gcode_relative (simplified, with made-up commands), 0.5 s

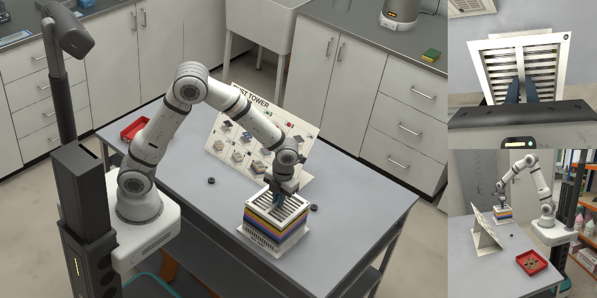R 363 -356 999, 0 0 -100, 1 -100 0, 11. Base. Camera -716 -1026 2283, 58 50 -65, 68 -73 6

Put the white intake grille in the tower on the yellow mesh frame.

G91 G1 X0.1 Y0.0 Z-6.9 A0.0 B0.0 C0.0 S7.5
